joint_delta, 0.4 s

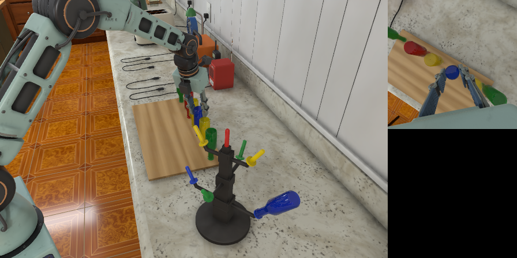R joints -7 40 4 82 2 40 -13, 675 127 126, 29 11 -95, 36 -93 0, 37. Torso joints 419. Base. Camera 101 -559 680, 51 64 -58, 77 -64 -2

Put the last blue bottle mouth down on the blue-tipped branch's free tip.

R499453503445482603475496 B500500500
